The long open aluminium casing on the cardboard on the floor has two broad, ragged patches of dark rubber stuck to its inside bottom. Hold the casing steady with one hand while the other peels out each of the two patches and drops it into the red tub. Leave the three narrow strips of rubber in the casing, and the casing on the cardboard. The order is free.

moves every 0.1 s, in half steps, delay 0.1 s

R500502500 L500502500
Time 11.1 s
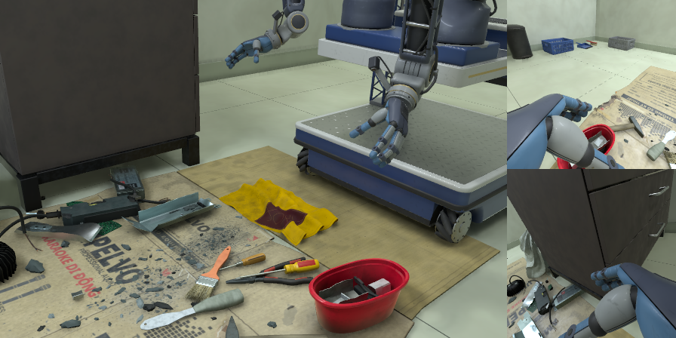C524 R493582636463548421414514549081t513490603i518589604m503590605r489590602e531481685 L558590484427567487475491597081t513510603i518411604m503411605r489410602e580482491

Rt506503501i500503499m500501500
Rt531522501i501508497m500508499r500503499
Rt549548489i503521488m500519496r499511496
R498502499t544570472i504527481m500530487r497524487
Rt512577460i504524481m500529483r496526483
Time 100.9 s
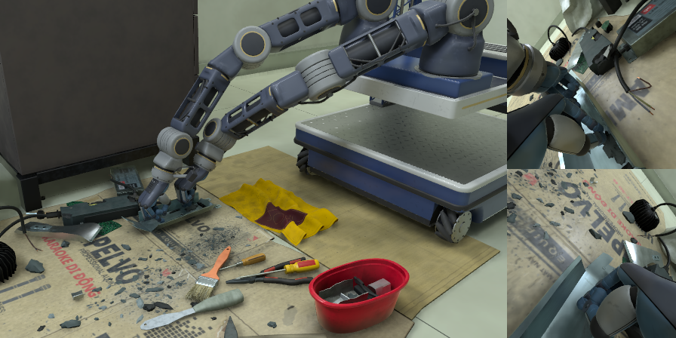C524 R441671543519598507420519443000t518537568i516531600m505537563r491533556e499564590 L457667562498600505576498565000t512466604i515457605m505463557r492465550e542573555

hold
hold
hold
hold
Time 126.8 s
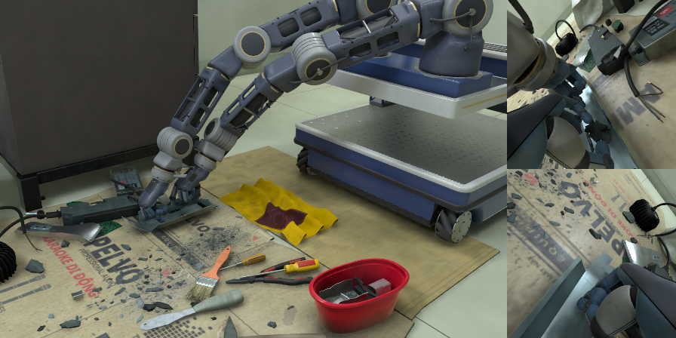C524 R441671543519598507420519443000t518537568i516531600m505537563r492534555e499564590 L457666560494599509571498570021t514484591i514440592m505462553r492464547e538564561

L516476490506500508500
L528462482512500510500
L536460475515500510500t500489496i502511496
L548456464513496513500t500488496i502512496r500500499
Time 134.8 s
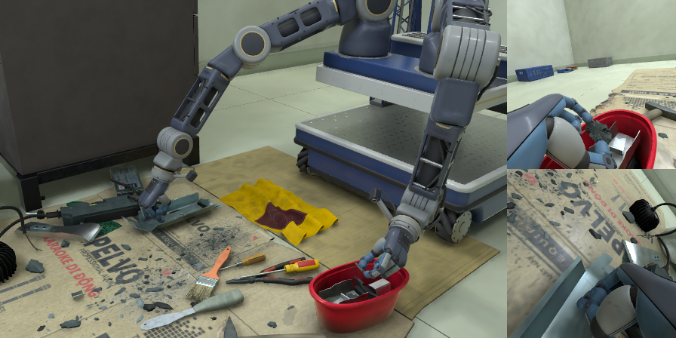C524 R442670543519598507421520443000t518537568i516532600m505537563r491534556e499564590 L558646456428567481498525597021t514484591i514440592m505462552r492464546e597544479

R501444506i499504502 Lt500503500i500497500m500500499
R499438507i499504502 Lt498505500i499495500
R501440508r501500500 Lt499510503i499487504m500501504r500501503
R504440511 L500502500t500512509i499482512m500501507r500502505
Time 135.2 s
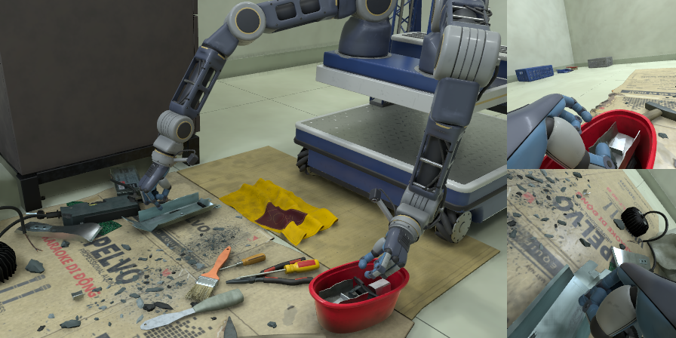C524 R442658544519598507420519443000t518537568i515539604m505537563r491534556e495549590 L558646456428567481498525597026t513488591i514436592m505462552r492464547e597544479

R504440514 L502476501t501517512i500480512m500501507r500502506
R503442518 L505442504t501517509i500487507m500500506r500501505
R505446519 L512424510i500493501m500500504r500500504
R507448524 L520422517t500505500i500497499m500500503r500500503
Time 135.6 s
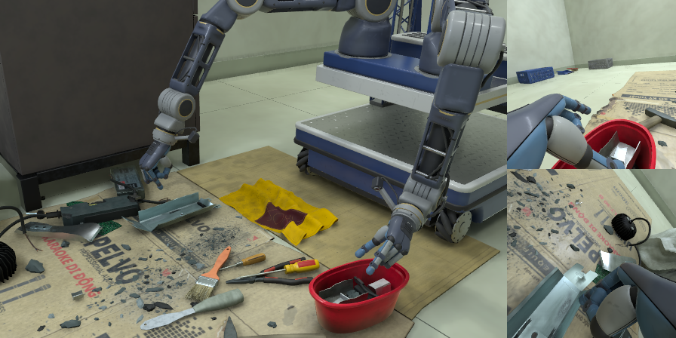C524 R443644548519598507420519443000t518537568i514540605m505537563r492534556e493532592 L559637457428567481498525597056t513507604i513413605m505464560r492466553e597538478

R505454525 L525428520t499502499
R505462525 L528434523t499501500
R505472522 L528444523
R505480519 L525456520
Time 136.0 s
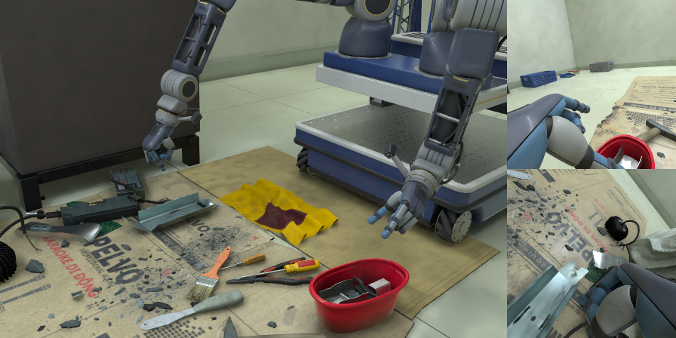C524 R444634553519598507420519443000t518537568i514540605m505537563r492534556e493520596 L565621461428567481498525597061t513510603i513411604m505464562r492466555e600522478

R503488513 L514474514
hold
hold
L501504498
hold
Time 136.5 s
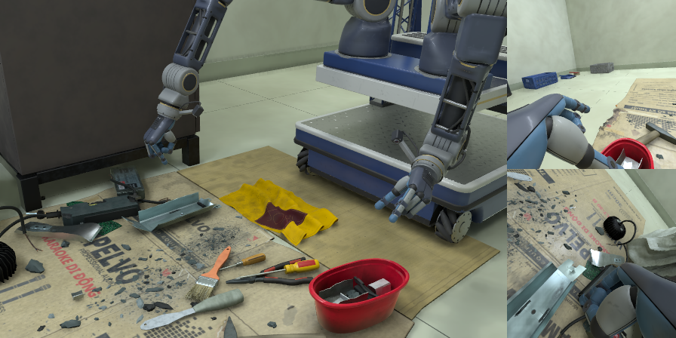C524 R445632555519598507421520443000t518537568i514540605m505537563r492534556e493516598 L567616464428567481498525597061t512510603i513411604m505464562r492466555e602516478

hold
hold
hold
hold
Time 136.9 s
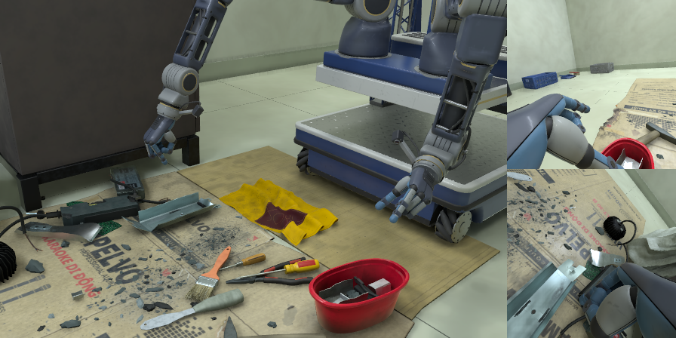C524 R445632555519598507421520443000t518537568i514540605m505537563r492534556e493516598 L567616464428567481498525597061t512510603i513411604m505464562r492466555e602516478

hold
hold
hold
hold
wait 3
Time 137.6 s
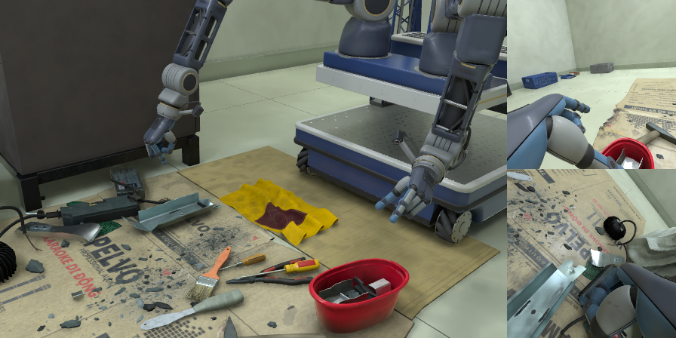C524 R445632555519598507421520443000t518537568i514540605m505537563r492534556e493516598 L567616464428567481498525597061t512510603i513411604m505464562r492466555e602516478

hold
hold
hold
hold
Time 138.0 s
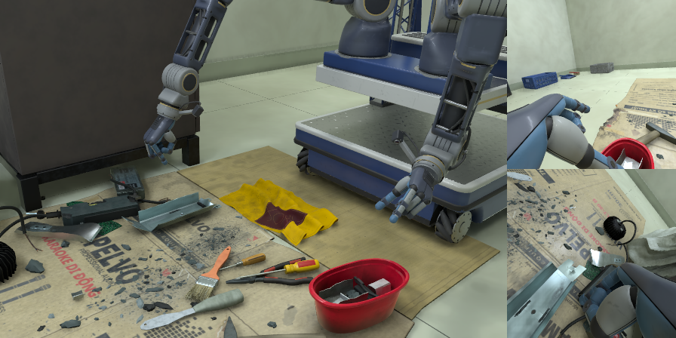C524 R445632555519598507421520443000t518537568i514540605m505537563r492534556e493516598 L567616464428567481498525597061t512510603i513411604m505464562r492466555e602516478

hold
hold
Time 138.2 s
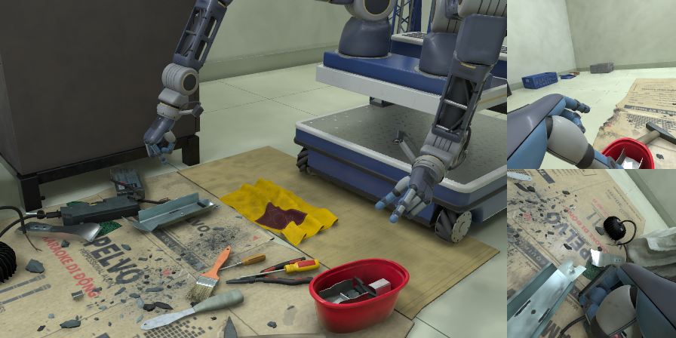C524 R445632555519598507421520443000t518537568i514540605m505537563r492534556e493516598 L567616464428567481498525597061t512510603i513411604m505464562r492466555e602516478

hold
hold
hold
hold
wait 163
done
